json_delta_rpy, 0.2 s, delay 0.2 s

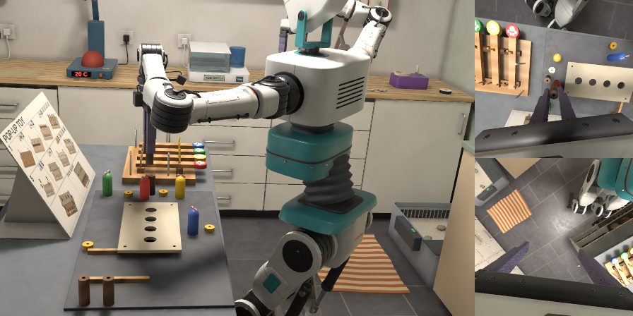R 346 -372 312, 0 0 -100, 0 100 0, 128. L 350 371 162, -1 1 -100, -85 53 1, 21. Base. Camera -689 1448 693, 53 -77 -35, -81 -58 7

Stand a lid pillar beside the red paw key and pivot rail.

{"left": {"position": {"x": 12.6, "y": -41.4, "z": 1.8}, "rotation": {"roll": -0.1, "pitch": 0.4, "yaw": -3.3}, "grip": 0.00}}
